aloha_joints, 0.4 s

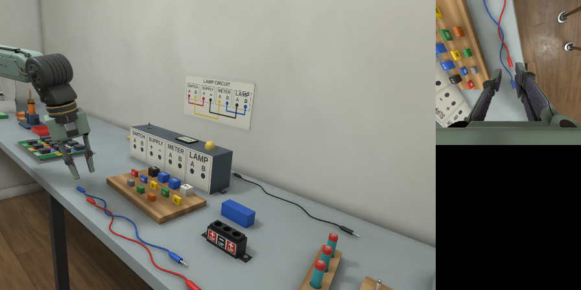R joints -60 107 71 144 -103 -82 -151, 532 -99 111, 22 -7 -97, -87 44 -23, 26. Torso joints 619. Base. Camera 109 -709 392, 85 45 -27, 48 -87 9
[-1.039, 1.868, 1.231, 2.516, -1.799, -1.438, -2.640, 0.22, 0.619, 0.000, 0.000, 0.000]

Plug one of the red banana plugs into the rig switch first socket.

[-1.038, 1.868, 1.231, 2.517, -1.800, -1.437, -2.641, 0.22, 0.619, -0.001, -0.006, 0.000]
